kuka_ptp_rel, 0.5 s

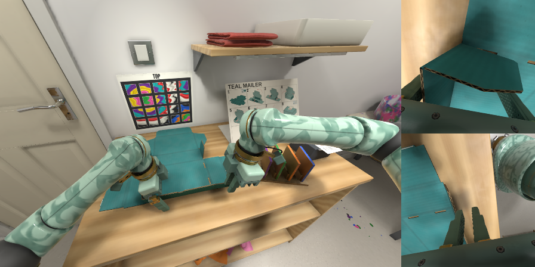R joints 100 55 -82 131 124 -100 18, 417 -169 84, 2 21 -98, -100 3 -1, 15. L joints 67 18 -53 104 109 -130 23, 493 32 15, 1 -25 -97, 100 -3 2, 105. Torso joints 198. Base. Head -15 36. Camera 213 -23 447, 78 -21 -59, -26 -97 0

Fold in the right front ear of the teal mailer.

R: PTP_REL {A1 -7.33, A2 0.44, A3 -2.48, A4 -0.02, A5 -10.40, A6 2.92, A7 -1.95}
L: PTP_REL {A1 0.09, A2 0.07, A3 -0.04, A4 0.22, A5 0.13, A6 -0.07, A7 0.23}
